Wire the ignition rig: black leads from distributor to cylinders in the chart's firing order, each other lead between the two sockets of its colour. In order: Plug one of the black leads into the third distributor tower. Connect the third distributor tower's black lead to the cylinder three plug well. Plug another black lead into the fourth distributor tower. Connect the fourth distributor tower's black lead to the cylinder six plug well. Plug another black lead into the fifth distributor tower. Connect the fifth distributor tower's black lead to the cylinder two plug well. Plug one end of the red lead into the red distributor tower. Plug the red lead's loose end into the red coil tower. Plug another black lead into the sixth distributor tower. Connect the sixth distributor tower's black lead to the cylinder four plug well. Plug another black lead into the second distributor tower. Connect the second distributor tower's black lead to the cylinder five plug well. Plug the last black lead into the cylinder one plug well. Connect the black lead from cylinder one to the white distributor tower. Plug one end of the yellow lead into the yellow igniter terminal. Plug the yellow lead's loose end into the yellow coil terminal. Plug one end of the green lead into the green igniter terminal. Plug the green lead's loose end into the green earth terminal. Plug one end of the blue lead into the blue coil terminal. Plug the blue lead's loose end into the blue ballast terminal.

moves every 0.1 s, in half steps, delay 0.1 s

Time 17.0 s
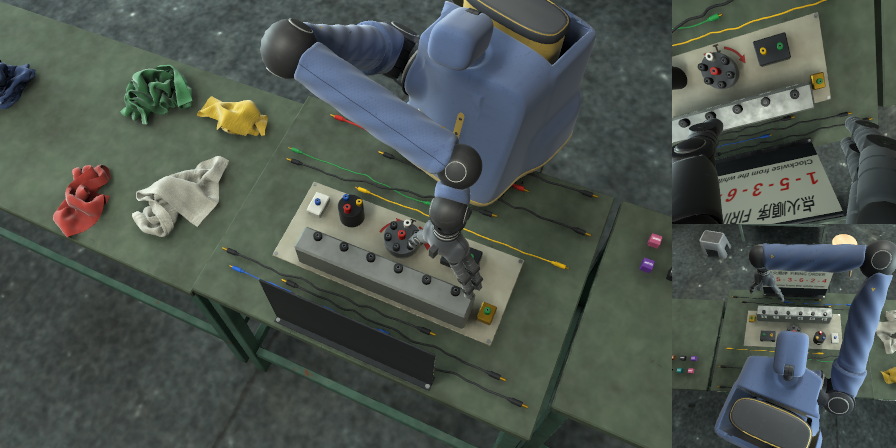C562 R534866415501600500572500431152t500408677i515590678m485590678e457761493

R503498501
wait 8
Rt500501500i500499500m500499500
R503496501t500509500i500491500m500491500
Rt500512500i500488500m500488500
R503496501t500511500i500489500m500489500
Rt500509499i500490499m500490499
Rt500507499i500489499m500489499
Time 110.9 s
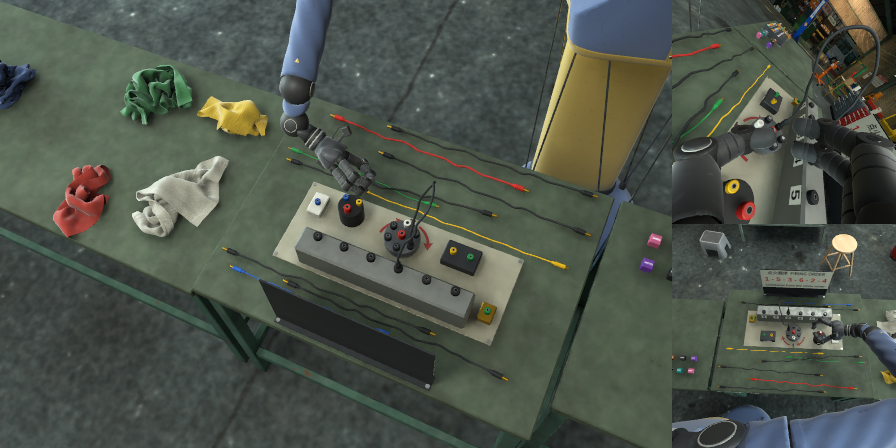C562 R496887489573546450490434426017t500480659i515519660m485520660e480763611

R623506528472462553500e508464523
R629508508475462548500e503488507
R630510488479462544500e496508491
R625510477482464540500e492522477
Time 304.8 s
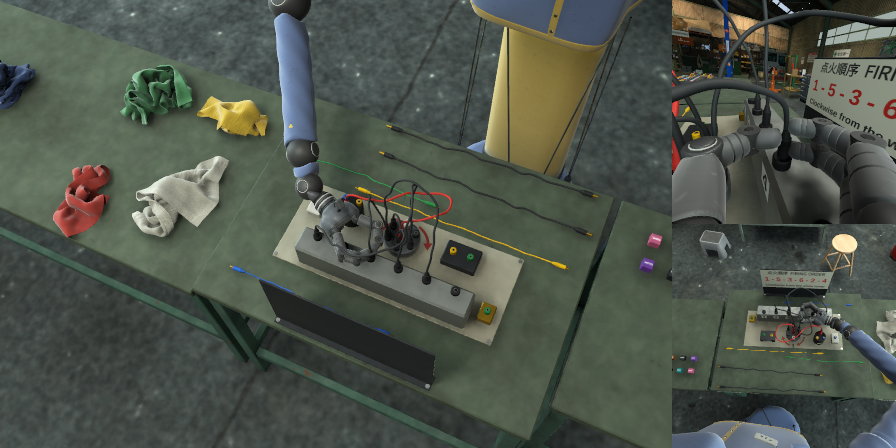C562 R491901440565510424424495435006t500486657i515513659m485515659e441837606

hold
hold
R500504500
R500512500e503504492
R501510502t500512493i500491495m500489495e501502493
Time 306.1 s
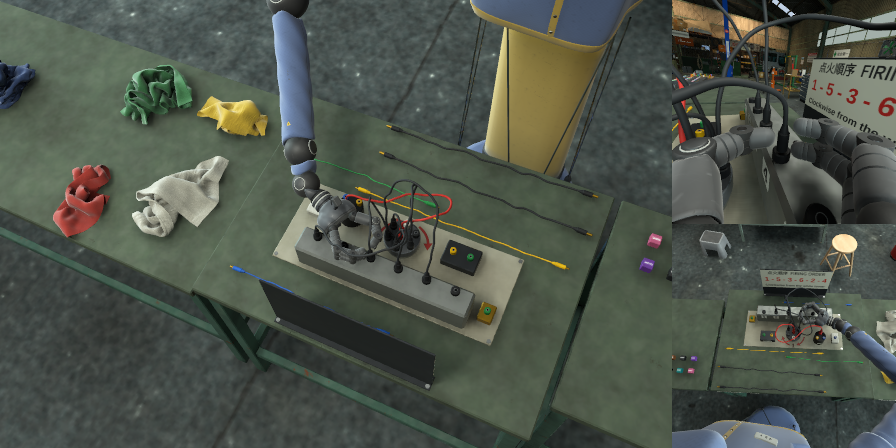C562 R487900443564510424424495435019t500478659i515520660m485519660e439834610

Rt500501500
R504498498
hold
hold
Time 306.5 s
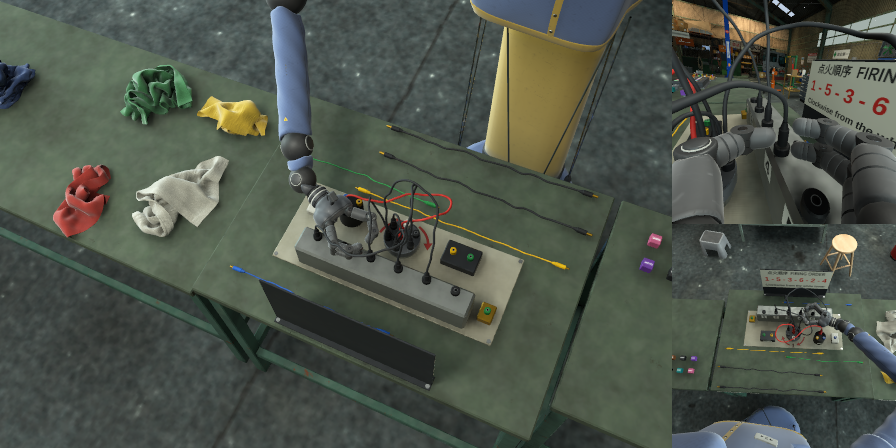C562 R486900444565510424424495435017t500479659i515519660m485519660e439834611

hold
R503498503
hold
hold
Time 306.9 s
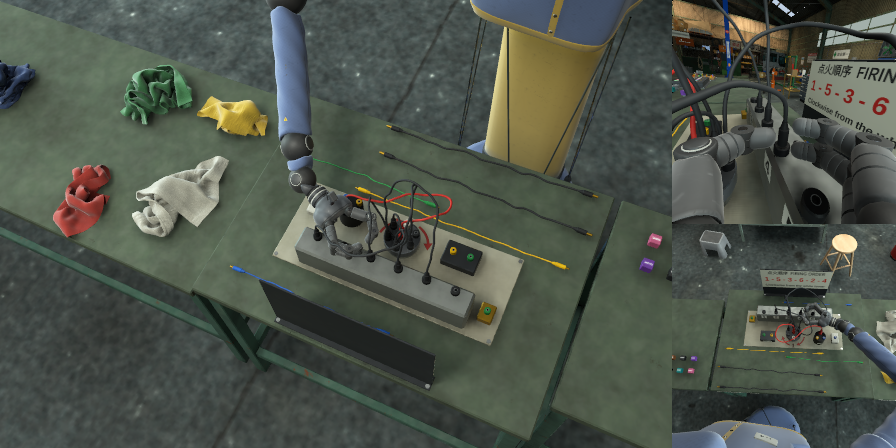C562 R486900445565510424424495435017t500479659i515519660m485519660e439834611

hold
R493480514
R480462530
R466450547
R460448560
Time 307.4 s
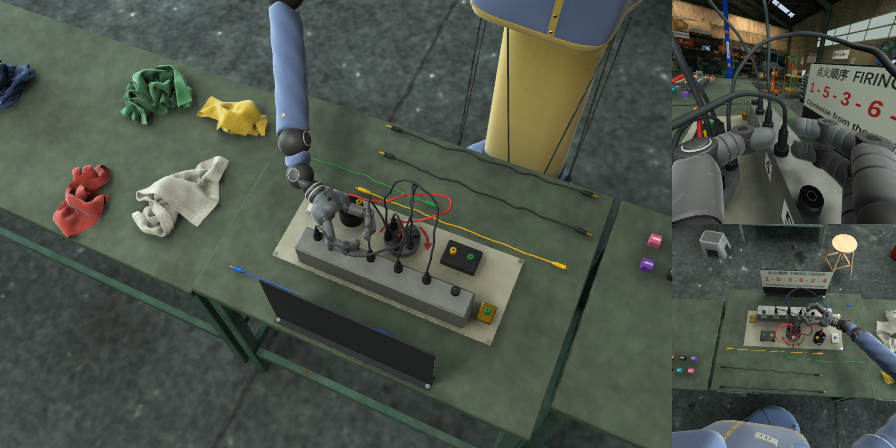C562 R483895449564510424424495435017t500479659i515519660m485519660e436829618

R448448572502500504500e476446567
R439452582505500507500e475432574
R431458588512500512500e475418574
R428466591519500520500
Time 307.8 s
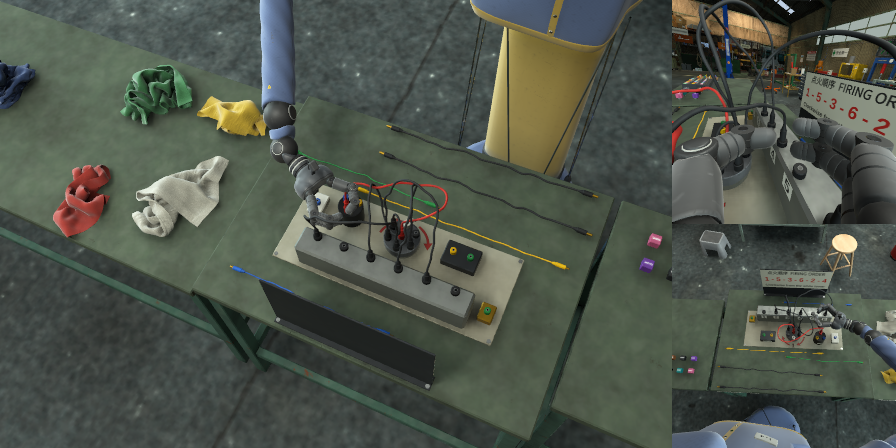C562 R471885465563515424424494435017t500480659i515519660m485519660e431814635

R429472589524498525500
R433478587527498528500
R435484593529498531500
R441492597529496533500
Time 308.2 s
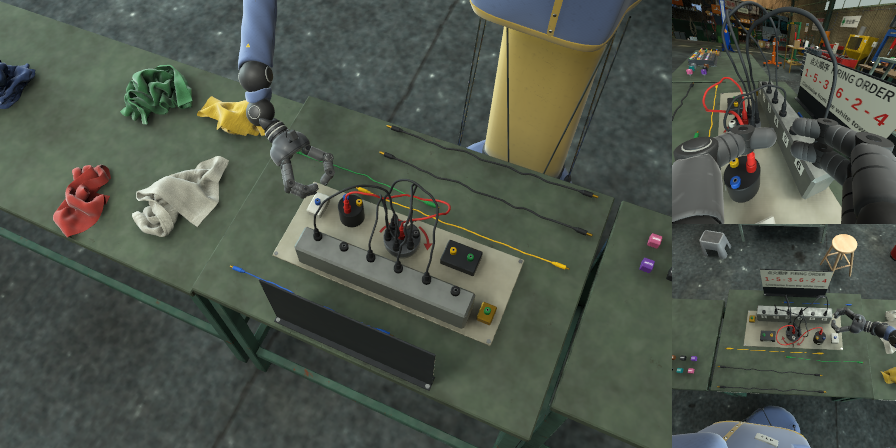C562 R454880485558540429425491435017t500480659i515519660m485519660e428795650

R446498599529496533500
R452504601529496531500
R456510606529494531500
R463516607529494533500e507460536
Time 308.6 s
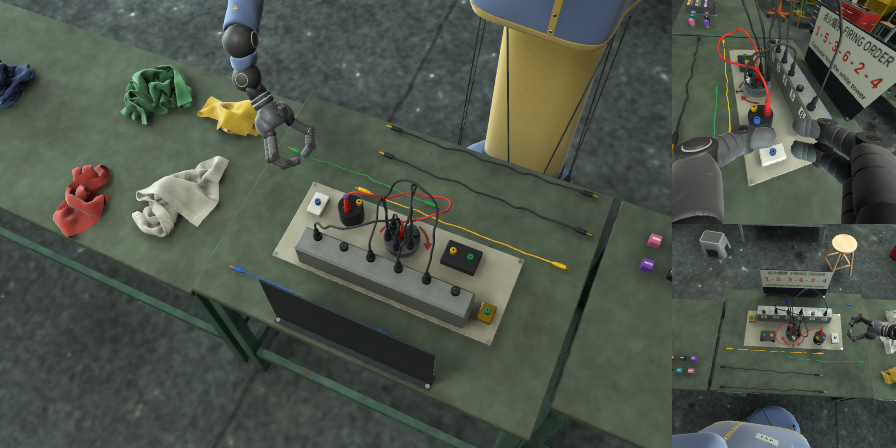C562 R442882508546566440428487431017t500480659i515519660m485519660e430783662

R466520605529494533500
R470522604529492531500
R475530604529492531500
R475534604529490531500
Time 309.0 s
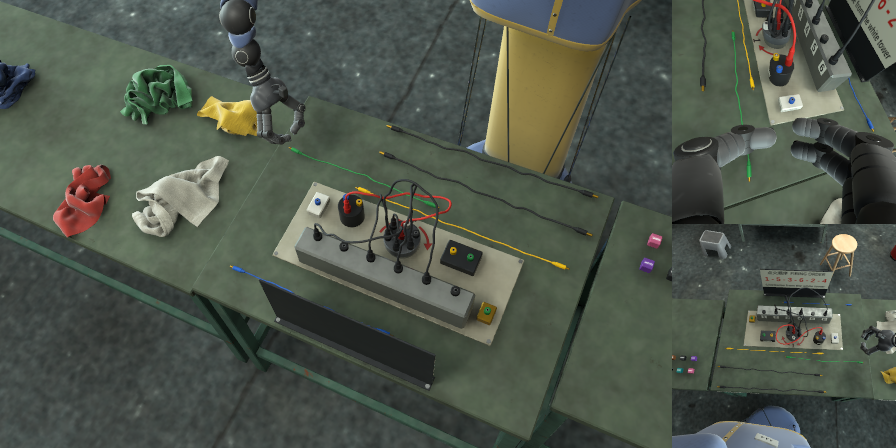C562 R434887531530585457435485426017t500480659i515519660m485519660e432777671

R479540604529490531500
R484544600529490531500
R488552599529488531500
R491556593528488530500
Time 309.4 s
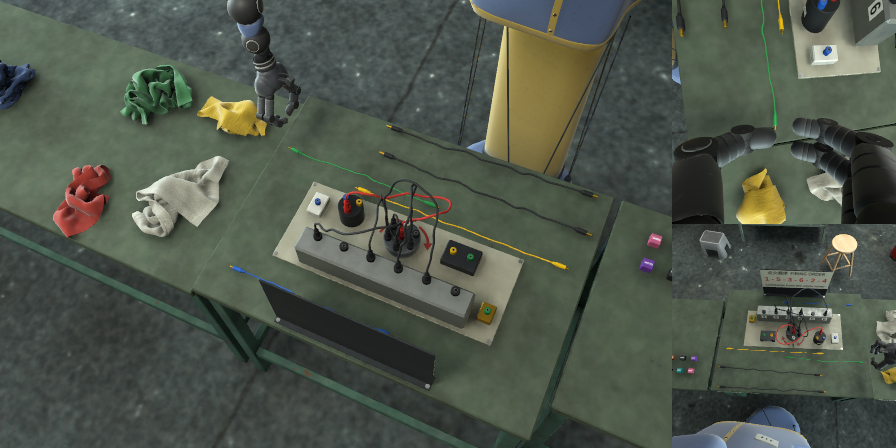C562 R428897554511596476444486419017t500480659i515519660m485519660e434776676

R496552582526488526500
R497544571524490520500
R499536555520492516500
R501526539514494513500
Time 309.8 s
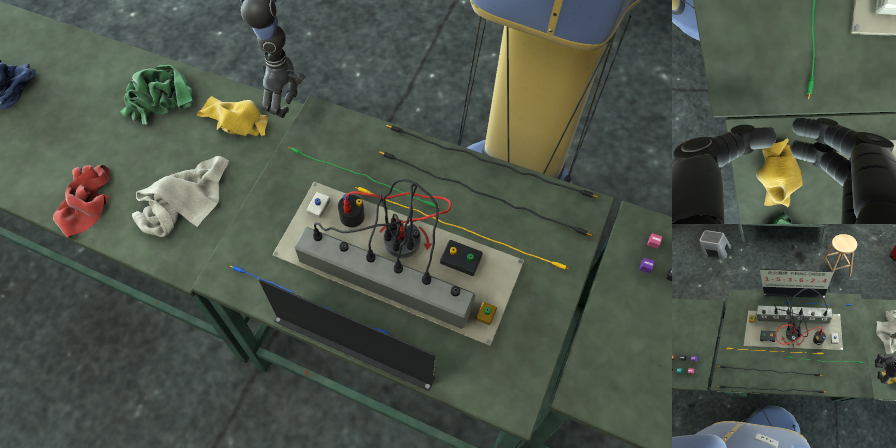C562 R426908572496600493452492413017t500480659i515519660m485519660e434777676

R502512521
hold
R503496501
hold
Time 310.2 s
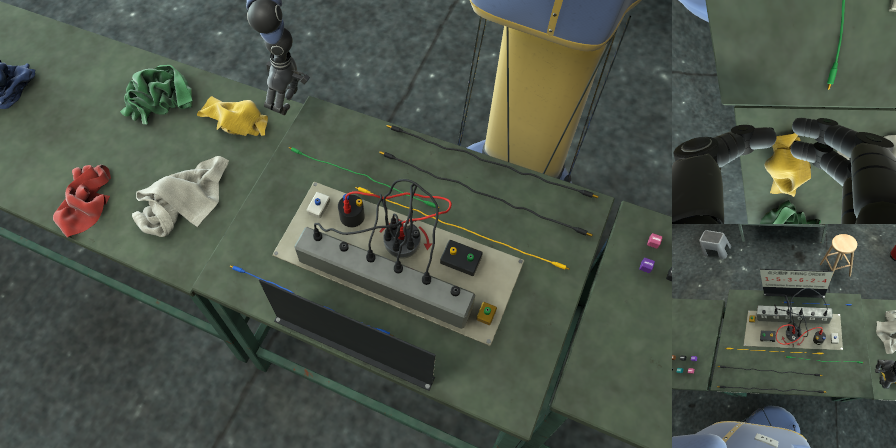C562 R426911576492600498454494411017t500480659i515519660m485519660e434778675

hold
B499506500
B499515500
B498525500
B497536501
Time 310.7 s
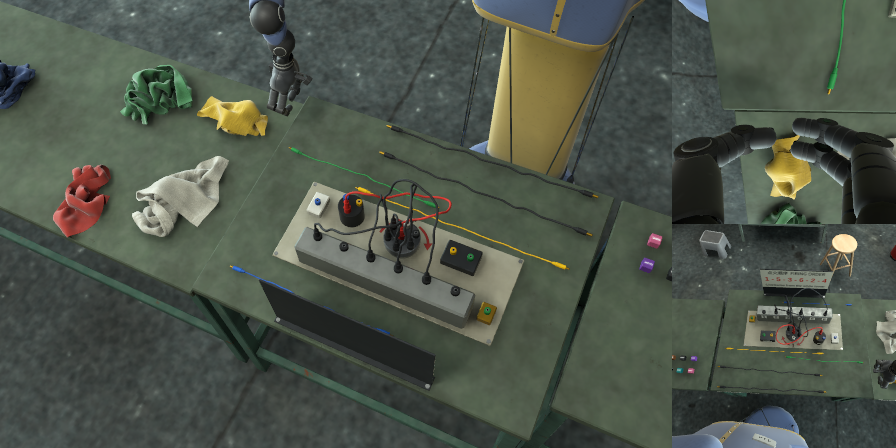C562 R431911574492600498454494411017t500480659i515519660m485519660e440778672

B495544501
B495551501
B495558501
R501500502 B494562501
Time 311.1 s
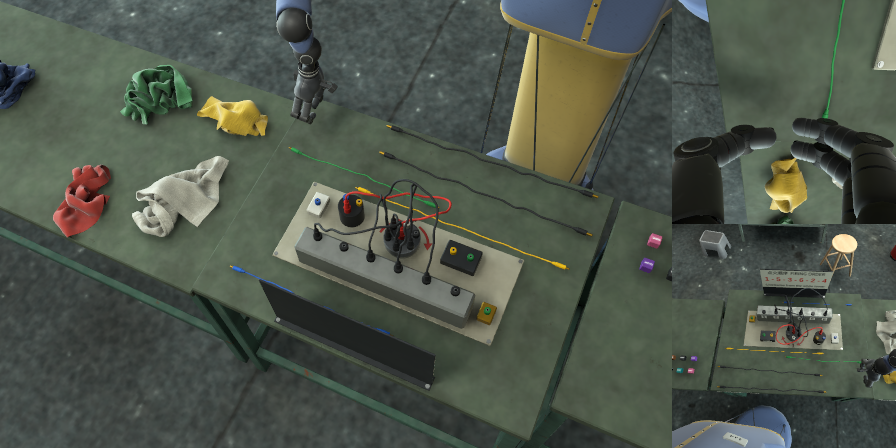C562 R452911563491600498455494411017t500480659i515519660m485519660e460778662

B493565501
B494566501
B494564501
B494562501
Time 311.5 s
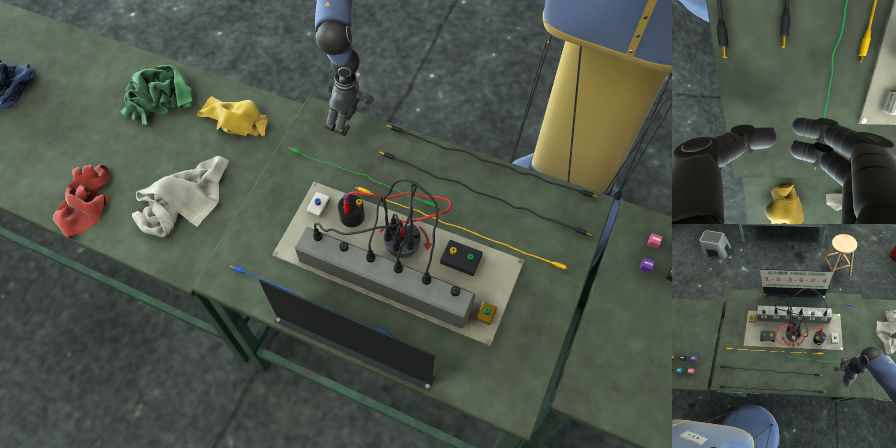C562 R478911551491600498455494411017t500480659i515519660m485519660e486778650

B495557501
B495550500
B496543500
B497534501
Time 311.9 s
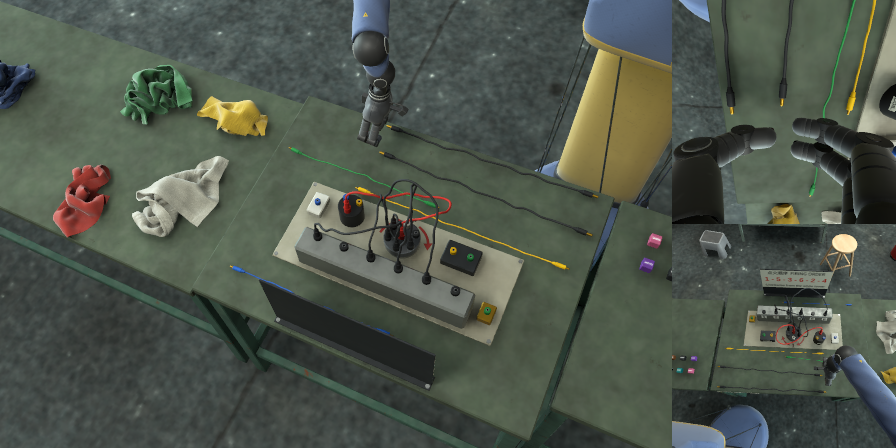C562 R499911541491600498455494411017t500480659i515519660m485519660e506778640

B498524501
B498513500
hold
hold
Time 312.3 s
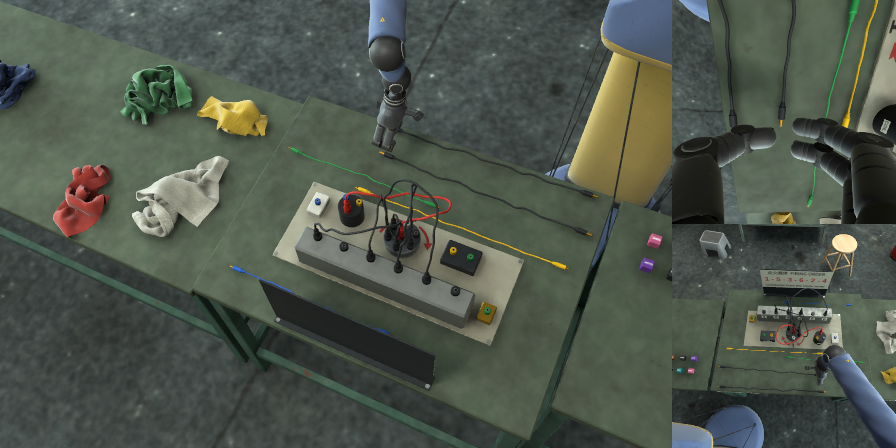C562 R505911538491600498455494411017t500480659i515519660m485519660e513778637

hold
hold
hold
hold
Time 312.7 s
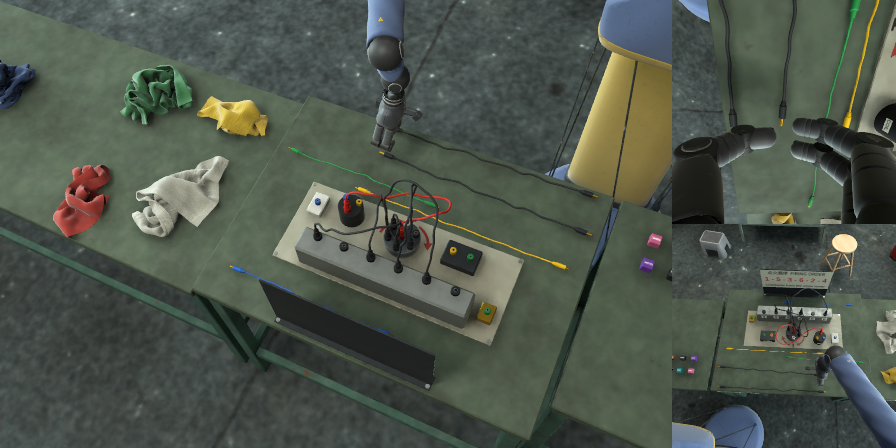C562 R505911538492600498455494411017t500480659i515519660m485519660e512778637

hold
hold
hold
R506522498500502500500
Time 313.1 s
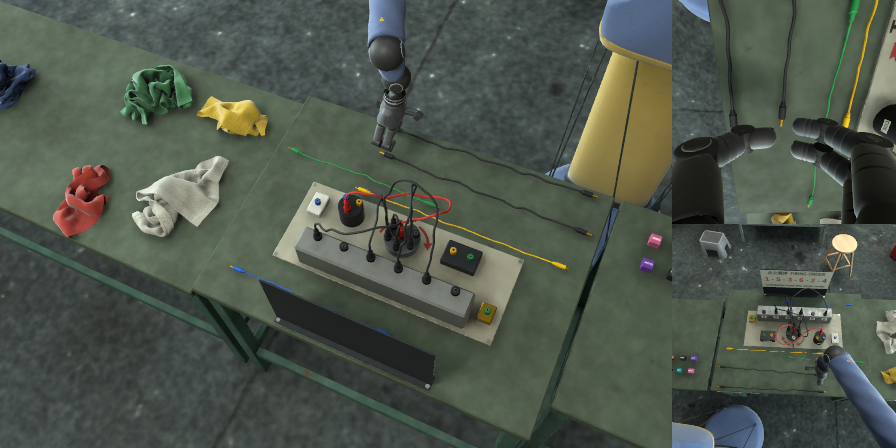C562 R505911538492600498455494411017t500480659i515519660m485519660e512778637

R509546492
R511564491501502502500
R510572493501502502500
R507562497500502500500
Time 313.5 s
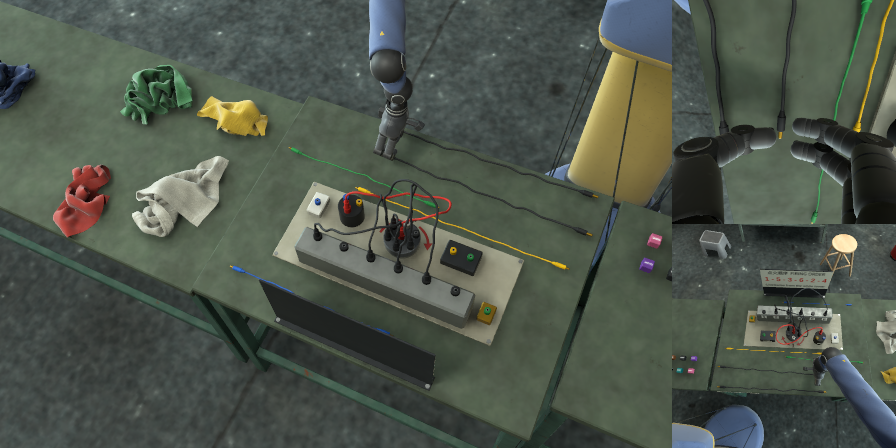C562 R506925536491600499453495412017t500480659i515519660m485519660e510784631

R507544497500502500500
R506520499
R504502500
R503496501
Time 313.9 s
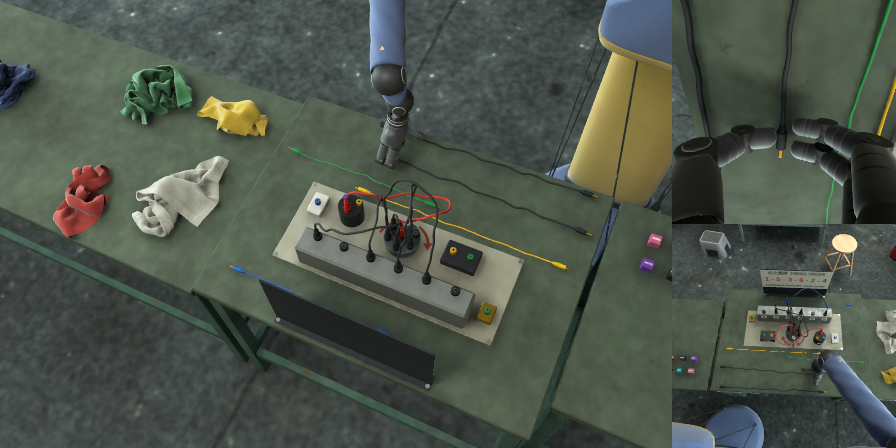C562 R507931536491600499453495412017t500480659i515519660m485519660e510787629

hold
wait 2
R502496499
R501496497
hold
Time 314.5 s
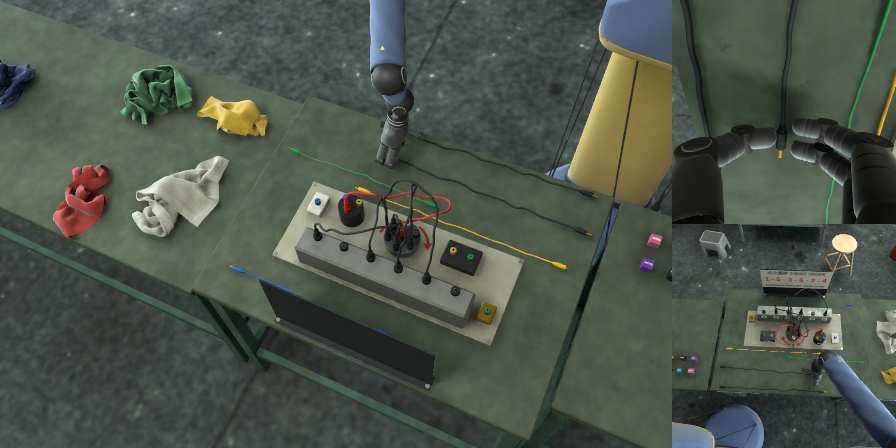C562 R507931536491600499453495412017t500480659i515519660m485519660e510787628

hold
hold
R503498501
R502502504500502500500
R500506504
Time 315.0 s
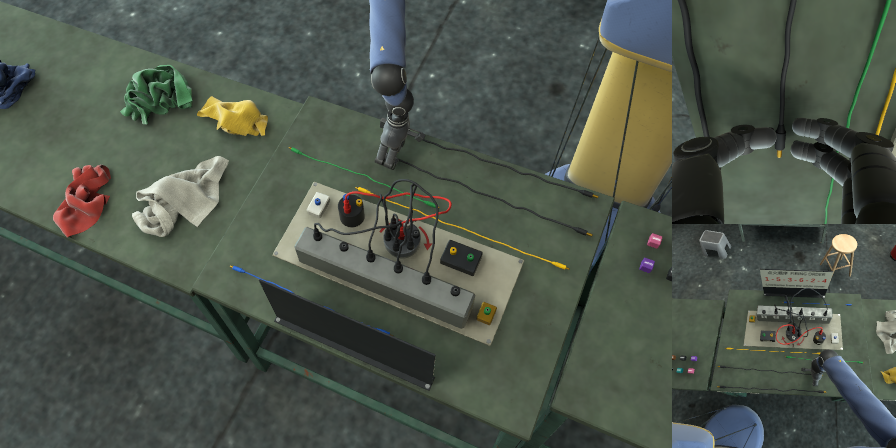C562 R507932536492600499452495412017t500480659i515519660m485519660e510787628

R498506505498502501500
R498506505
R498504505500502500500
R500504504
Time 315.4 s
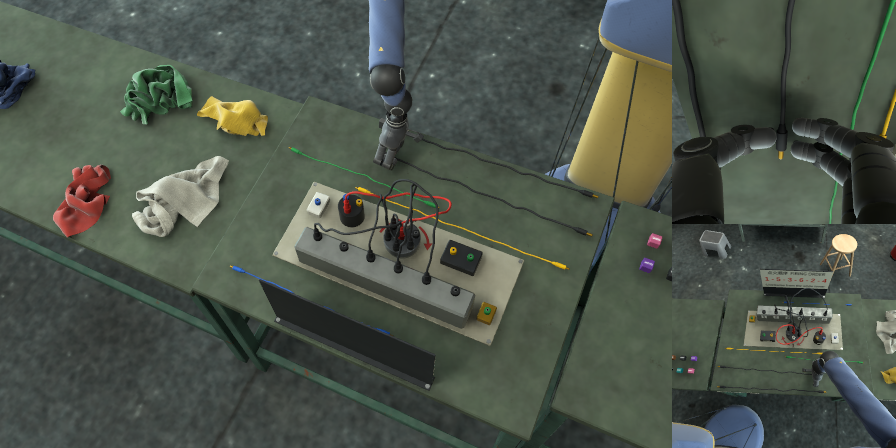C562 R505934537491600499451495413017t500480659i515519660m485519660e510787629

R497504503
R497504503
R497504503
R497506503
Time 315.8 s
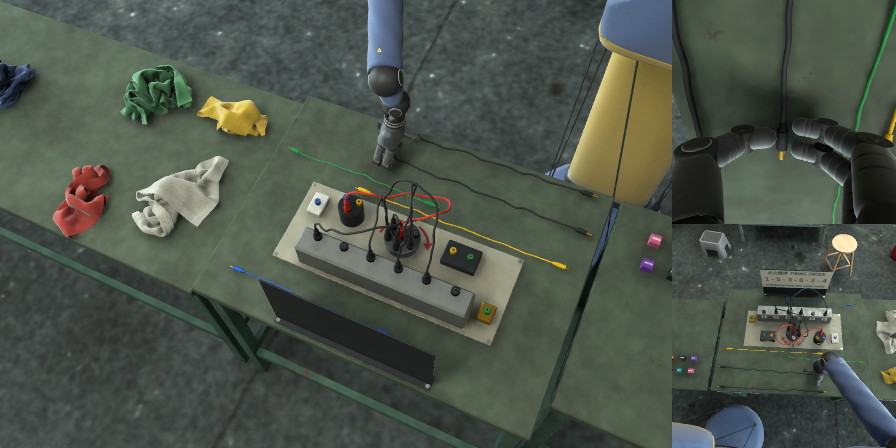C562 R504935537492600499451495413017t500480659i515519660m485519660e510788629

R497506503
R497504503
R503496501
hold
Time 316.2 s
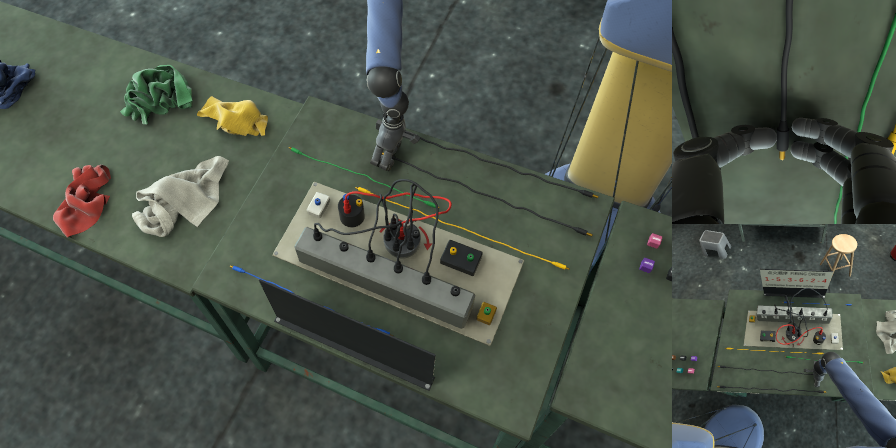C562 R504936538492600499451495413017t500480658i515518660m485519660e510788628

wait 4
R503498501
R503500501
hold
hold
R502498499t500504501i500495500m500495500
Rt500504500
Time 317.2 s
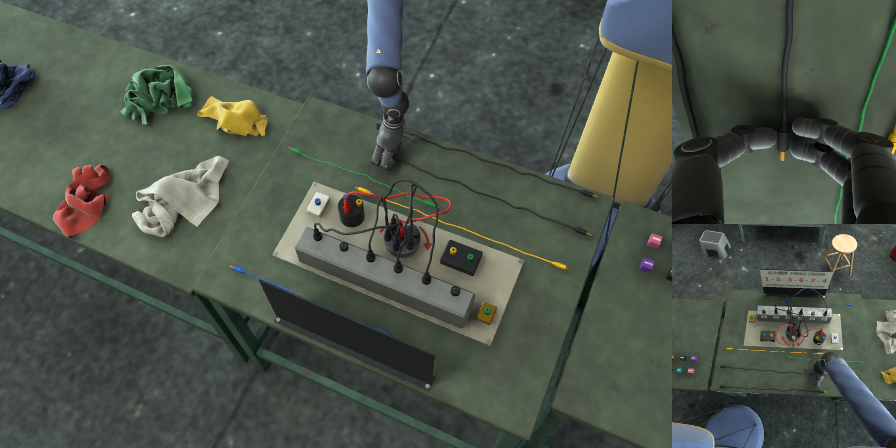C562 R504936538492600499451495413016t500480658i515518660m485519660e510788628

Rt500504500i500495500m500495500
R504496500t500498500i500495500m500499499
Rt500502499i500498499m500497498
R503498501t500505497i500496498m500495497
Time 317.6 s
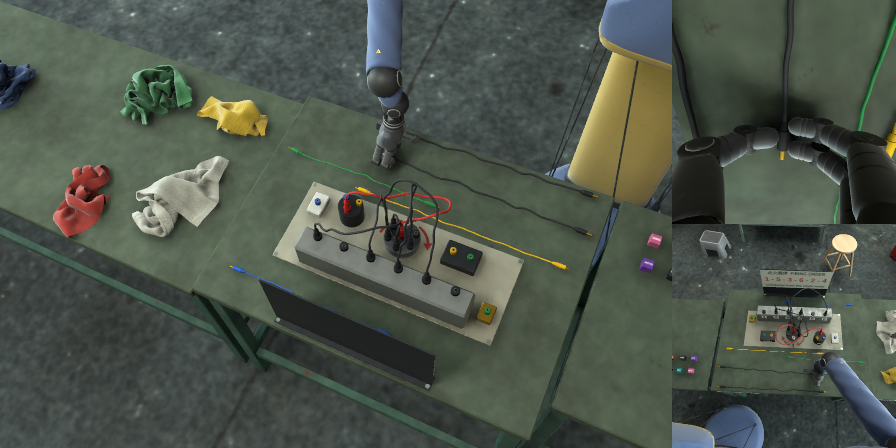C562 R504936537492600499451495413011t500481659i515513660m485515660e510788628

Rt500508496i500496497m500494497
Rt500506497i500497498m500496498
Rt500506497i500496498m500495498
hold
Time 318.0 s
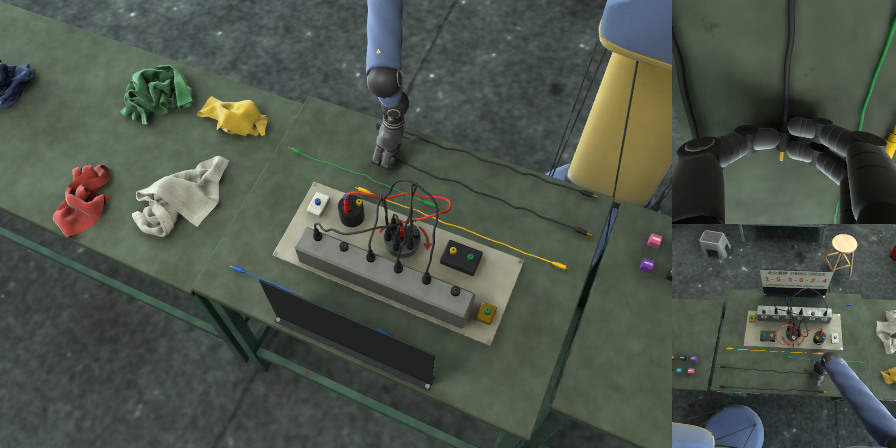C562 R504936538492600499451495413008t500483658i515514660m485514660e510788628

R503492501
R503476501i500495498
R504458498
R513440495493506503500
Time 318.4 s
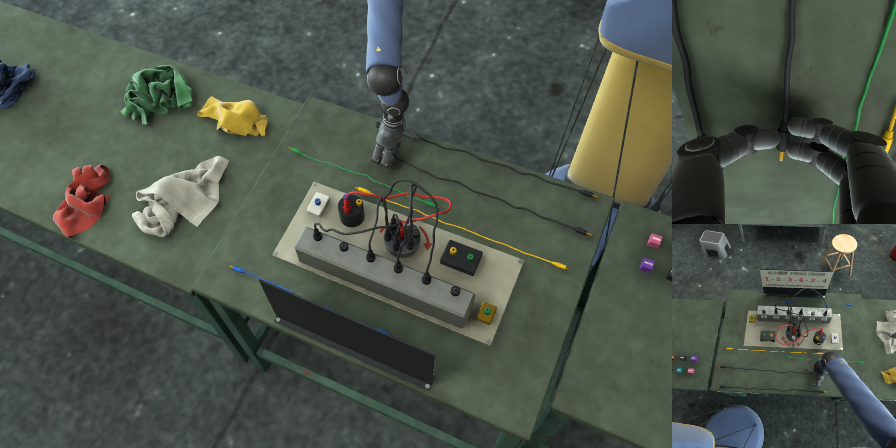C562 R504932537491600499451494413008t500483658i515513660m485514660e510786630

R524428490484514504500
R539432484473524507500i500495497
R552444474462530507500
R557456469456534508500t500507497i500494497m500494498
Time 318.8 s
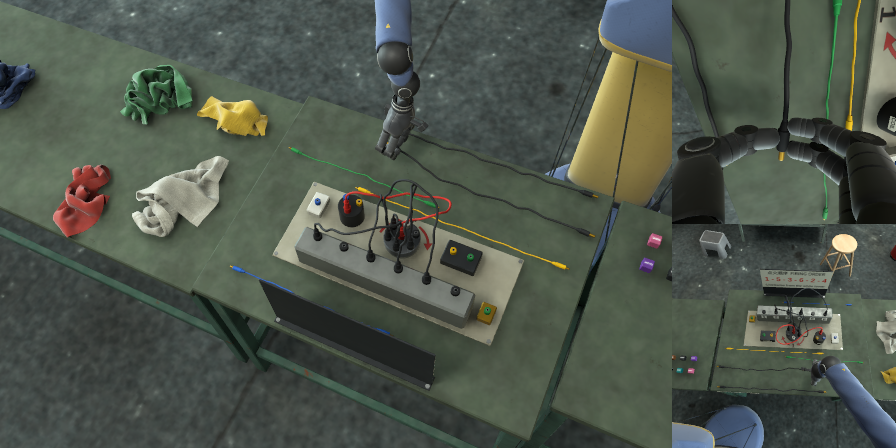C562 R511918533484597482438476425008t500483658i515513660m485514660e514777642

R555462466452534505500t500508496
R554468464452532501500i500493496m500493497
R552474463454530498500t500508496i500492496
R546480461454528498500m500492496
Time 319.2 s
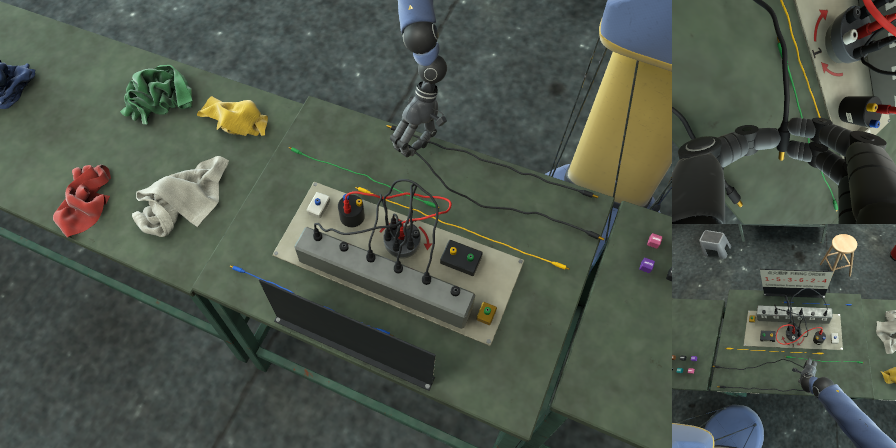C562 R522911524475586456423454455007t500484658i515513660m485514660e518772651

R544486460455526495500
R542490456454526494500
R542496450451524492500
R540500446451522492500
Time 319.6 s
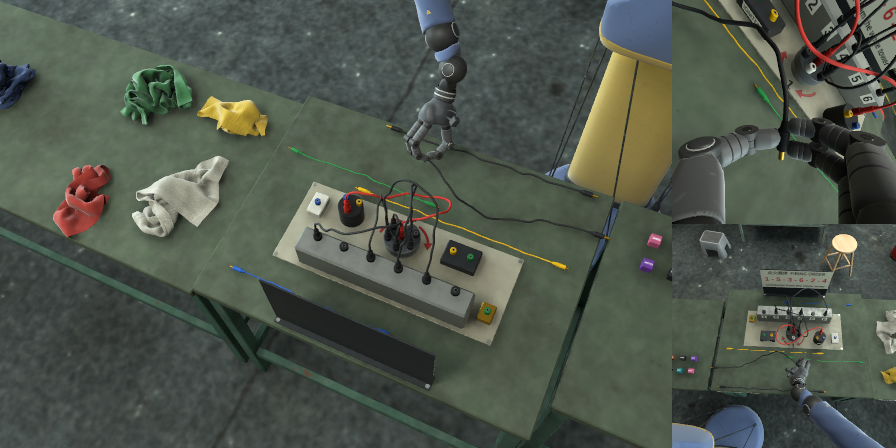C562 R531908514468569435415449488007t500484658i515513660m485514660e517779647

R537502439450522489500
R532504432444524487500e486610430
R520504429444522485500
R507502425444518485500
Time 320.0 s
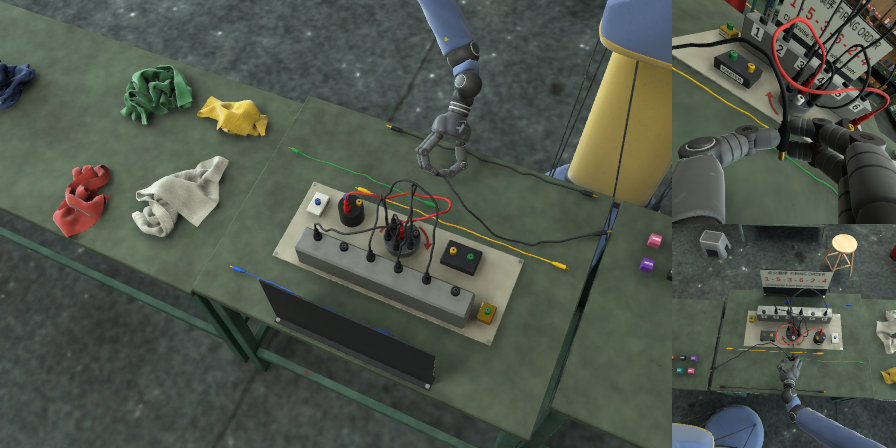C562 R536908499462545419410461520007t500484658i515513660m485514660e514800634

R491502423443514483500
R476498419442512481500
R460496411449508482500e510580431
R451496406457504486500e507566430
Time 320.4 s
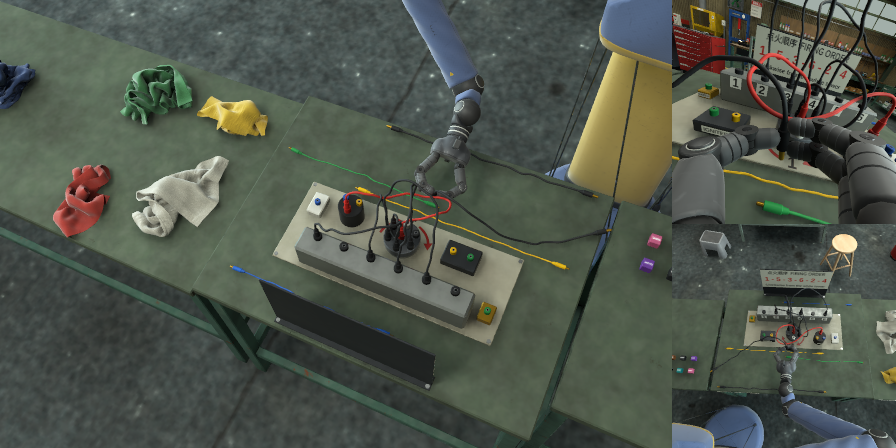C562 R531908480460516410409487539007t500484658i515513660m485514660e516820619

R453496416475502491500e504542444
R460496430490502498500e501520461
R467492447e498508470
R477494462
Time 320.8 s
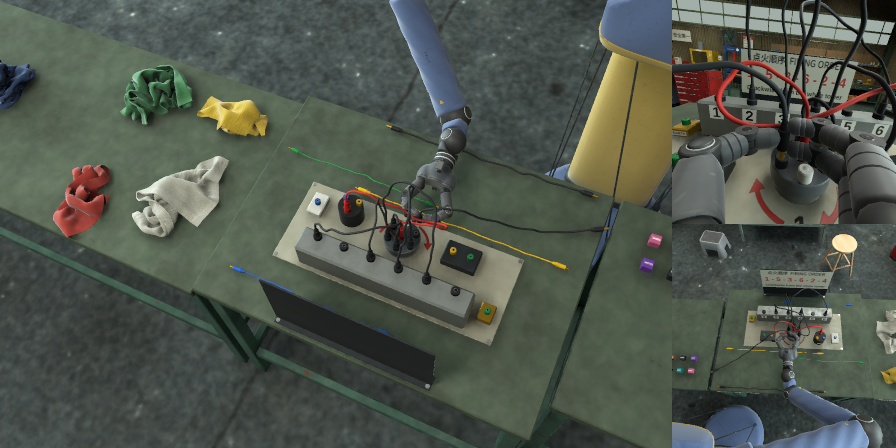C562 R521907464459506409409496541007t500484658i515513660m485514660e517826610

R490496481
Rt500506498i500495498m500494498
R503496501
Rt500506497m500494497
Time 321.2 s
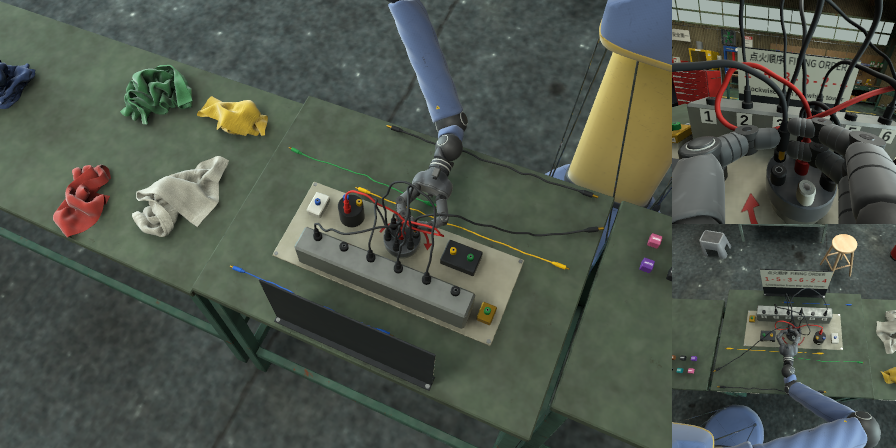C562 R519907462459506409409495541007t500484658i515513660m485514661e516826608

hold
hold
hold
hold
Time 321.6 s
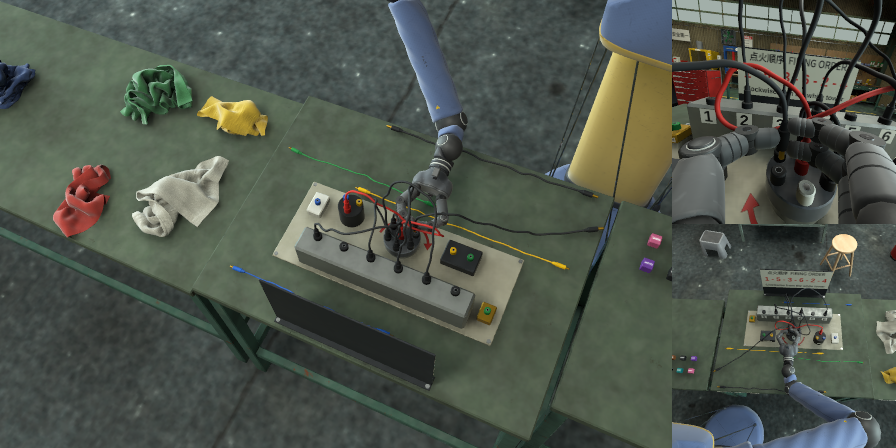C562 R519907461459507409409495541007t500484658i515513660m485514661e516826608

hold
hold
hold
hold
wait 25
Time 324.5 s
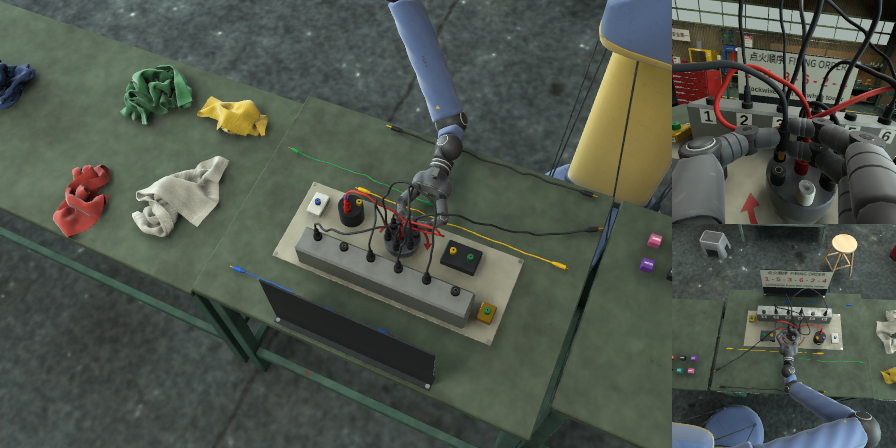C562 R519907462459507409409495541007t500484658i515513660m485514661e516826608

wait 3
R505500502498500501500
R506504504
R506508504498500501500
R506508504496500502500
